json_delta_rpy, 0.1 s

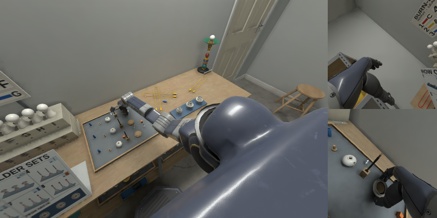R 712 -224 30, 2 0 -100, 100 0 2, 54, tips 15 12 124, 24 81 126, 6 82 125, -10 40 65, -21 39 59. L 398 458 392, 34 71 -62, -45 -46 -77, 96, tips 15 12 123, 21 -106 124, 4 -106 125, -13 -107 122, -28 -104 102. Base. Head -43 49. Camera 90 -53 716, 47 -45 -76, -69 -73 0

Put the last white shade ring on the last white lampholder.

{"right": {"position": {"x": -8.4, "y": -9.0, "z": 8.9}, "rotation": {"roll": 0.2, "pitch": -0.1, "yaw": 1.5}, "grip": 0.41, "thumb": {"thumb_x": 0.0, "thumb_y": 1.4, "thumb_z": 0.0}, "index": {"index_x": 0.1, "index_y": -1.1, "index_z": 0.1}, "middle": {"middle_x": 0.0, "middle_y": -1.1, "middle_z": 0.0}, "ring": {"ring_x": 0.0, "ring_y": 0.0, "ring_z": -1.3}}}
